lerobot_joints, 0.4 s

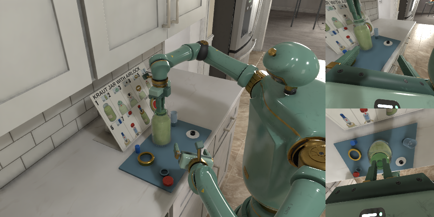R joints 119 42 -101 95 -111 113 -135, 502 -220 1111, 0 0 -100, -50 -87 0, 17. L joints 83 50 -95 126 124 -14 118, 386 -7 1056, 6 -96 -27, -96 1 -28, 110. Torso joints 330. Base. Camera 493 724 1730, 0 -84 -55, -100 1 -2
{"right_j1.pos": 119.1, "right_j2.pos": 41.8, "right_j3.pos": -100.9, "right_j4.pos": 94.7, "right_j5.pos": -110.8, "right_j6.pos": 113.1, "right_j7.pos": -135.4, "right_grip.pos": 15, "left_j1.pos": 83.5, "left_j2.pos": 50.4, "left_j3.pos": -94.5, "left_j4.pos": 125.8, "left_j5.pos": 124.3, "left_j6.pos": -14.5, "left_j7.pos": 118.2, "left_grip.pos": 100, "t1.pos": 330.0, "forward.pos": 0.0, "left.pos": 0.0, "turn_left.pos": 0.0}

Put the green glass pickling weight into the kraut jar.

{"right_j1.pos": 116.5, "right_j2.pos": 42.4, "right_j3.pos": -100.9, "right_j4.pos": 96.0, "right_j5.pos": -111.6, "right_j6.pos": 110.5, "right_j7.pos": -133.4, "right_grip.pos": 6, "left_j1.pos": 83.4, "left_j2.pos": 50.4, "left_j3.pos": -94.5, "left_j4.pos": 125.8, "left_j5.pos": 124.4, "left_j6.pos": -14.5, "left_j7.pos": 118.1, "left_grip.pos": 100, "t1.pos": 330.0, "forward.pos": 0.0, "left.pos": 0.0, "turn_left.pos": 0.0}
